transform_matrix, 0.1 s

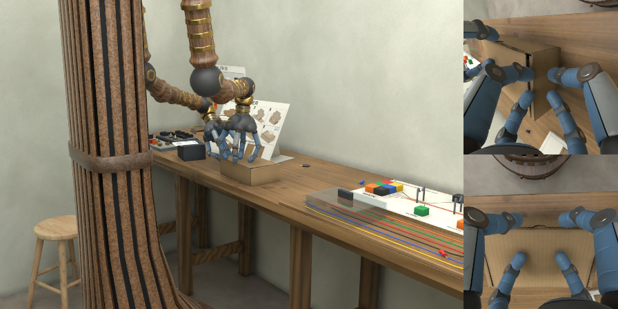R 436 66 97, -13 0 -99, 68 72 -9, 80, tips 0 -50 179, 49 0 179, 0 50 179, -50 0 179. L 466 201 73, -1 -73 -69, -73 47 -49, 37, tips 0 28 179, 28 0 179, 0 -28 179, -28 0 179. Base. Camera -645 -1663 594, 51 83 -23, 85 -52 -1
right matrix: -0.719 0.683 -0.129 0.436 0.690 0.724 -0.005 0.066 0.090 -0.092 -0.992 0.097; gripper: 0.080; thumb: 0.000 -0.050 0.179; index: 0.049 0.000 0.179; middle: 0.000 0.050 0.179; ring: -0.050 0.000 0.179
left matrix: -0.684 -0.729 -0.008 0.466 -0.498 0.475 -0.725 0.201 0.533 -0.492 -0.688 0.073; gripper: 0.037; thumb: 0.000 0.028 0.179; index: 0.028 0.000 0.179; middle: 0.000 -0.028 0.179; ring: -0.028 0.000 0.179
base: 0.000 0.000 0.000

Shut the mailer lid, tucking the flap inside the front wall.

right matrix: -0.718 0.683 -0.137 0.435 0.689 0.725 -0.001 0.066 0.098 -0.095 -0.991 0.088; thumb: 0.000 -0.049 0.179; middle: 0.000 0.049 0.179
left matrix: -0.671 -0.741 -0.022 0.464 -0.512 0.484 -0.710 0.201 0.537 -0.465 -0.704 0.067; gripper: 0.022; thumb: 0.000 0.029 0.179; index: 0.028 0.001 0.179; middle: -0.020 -0.021 0.175
